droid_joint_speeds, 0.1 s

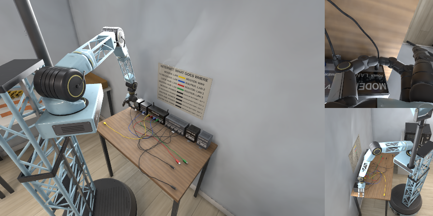R joints -66 71 -2 88 22 17 -88, 353 652 36, -3 11 -99, -68 73 10, 0, tips 0 -14 159, 30 98 175, 0 8 160, -30 103 173. Torso joints 769. Base. Camera 322 -640 881, 22 81 -55, 97 -23 5

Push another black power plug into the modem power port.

[-0.01, -0.10, 0.04, 0.21, 0.00, -0.13, 0.00, 1.00, 0.000, -0.046, 0.011, 0.000, 0.100, -0.050, 0.000, 0.083, 0.022, 0.000, 0.090, -0.070, 0.000, 0.000, 0.000, 0.00]
